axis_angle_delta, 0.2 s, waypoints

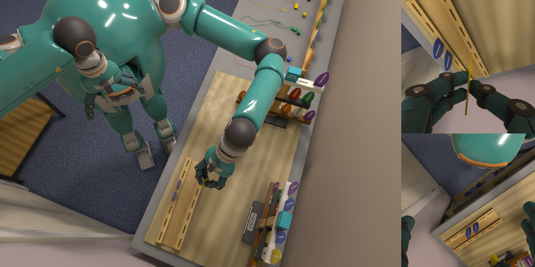R 263 -15 380, 0 0 -100, -19 98 0, 126, tips 0 -75 146, 12 74 147, -12 74 147. L 527 129 218, 13 -42 -90, 95 31 -1, 0, tips 0 7 145, 12 -6 146, -12 -7 146. Base. Camera 664 57 985, -34 15 -93, 41 91 -1

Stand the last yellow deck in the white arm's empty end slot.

right position: 0.0 0.0 0.0
left position: -3.5 4.6 2.4; rotation: -0.03 0.07 -1.00 9.5; thumb: 0.0 -1.1 -0.5; index: 0.0 1.0 -0.4; middle: 0.0 0.8 -0.3
